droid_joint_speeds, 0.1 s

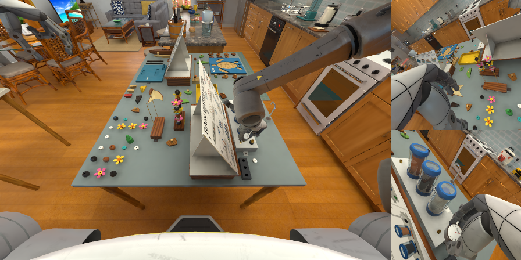R joints 110 54 -118 123 -103 77 -29, 482 -221 130, -2 9 -100, 48 -87 -9, 32, tips 15 26 134, 26 74 135, 6 75 135, -11 47 60. L joints 112 97 -91 96 127 -70 -23, 586 450 432, 0 0 -100, -71 70 0, 62, tips 12 -12 134, 26 -90 135, 6 -90 135, -11 -43 71. Torso joints 719. Base. Head 0 50. Camera 132 1 593, 64 0 -77, 0 -100 0

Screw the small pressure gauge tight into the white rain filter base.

[-0.25, -0.11, -0.05, -0.21, -0.20, -0.11, 0.01, 0.83, 0.000, 0.000, 0.000, 0.000, 0.000, 0.000, 0.000, 0.000, 0.000, 0.000, 0.000, 0.000, 0.00, 0.01, 0.00, 0.01, 0.00, 0.00, 0.00, 0.40, 0.000, 0.000, 0.000, 0.000, 0.000, 0.000, 0.000, 0.000, 0.000, 0.000, 0.000, 0.000, 0.000, 0.000, 0.000, 0.00, 0.00, 0.00]
